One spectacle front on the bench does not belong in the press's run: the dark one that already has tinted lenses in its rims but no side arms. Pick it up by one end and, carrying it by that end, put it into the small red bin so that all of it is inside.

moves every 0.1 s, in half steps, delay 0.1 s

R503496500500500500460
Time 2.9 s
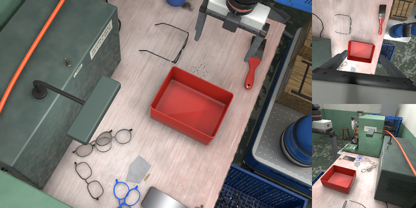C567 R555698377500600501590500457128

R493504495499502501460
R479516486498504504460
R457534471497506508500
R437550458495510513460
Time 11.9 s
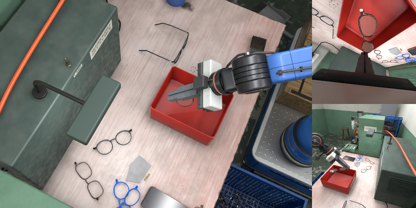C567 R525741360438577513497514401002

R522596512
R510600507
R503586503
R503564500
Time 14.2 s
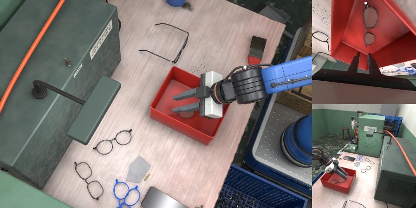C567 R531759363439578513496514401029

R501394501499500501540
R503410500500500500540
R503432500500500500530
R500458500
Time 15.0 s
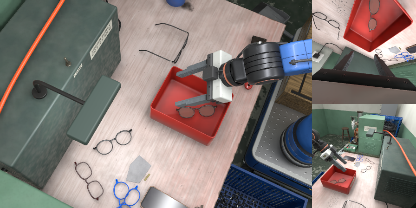C567 R531734363439578513496513401080

hold
hold
hold
hold
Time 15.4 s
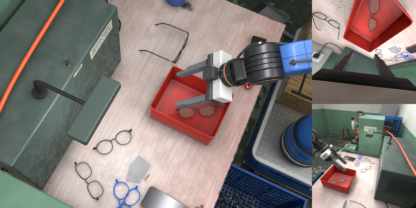C567 R531734363439578513495513401080

hold
hold
hold
hold
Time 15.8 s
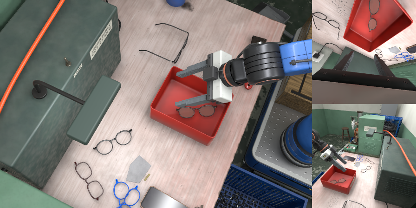C567 R531734363439578513495513401080

done
